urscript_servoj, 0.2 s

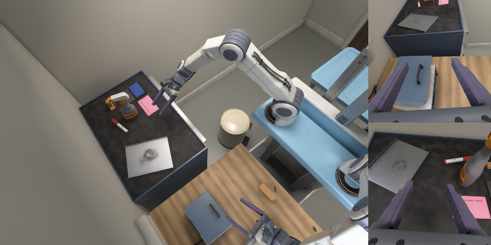R joints 61 43 99 82 42 53, 689 -587 271, 77 -2 -64, -3 -100 -1, 60. L joints 4 40 119 86 61 19, 701 2 274, 18 -86 -47, -98 -16 -9, 80. Torso joints 868. Camera 846 -10 1213, -20 -41 -89, -80 59 -9
servoj([1.0619, 0.7449, 1.7347, 1.4392, 0.7326, 0.9313]) # right
rq_move(63) # right
servoj([0.0690, 0.6935, 2.0702, 1.4974, 1.0643, 0.3309]) # left
rq_move(0) # left
set_torso([0.868])

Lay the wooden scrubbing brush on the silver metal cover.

servoj([1.0718, 0.7273, 1.8972, 1.4166, 0.8484, 0.7175]) # right
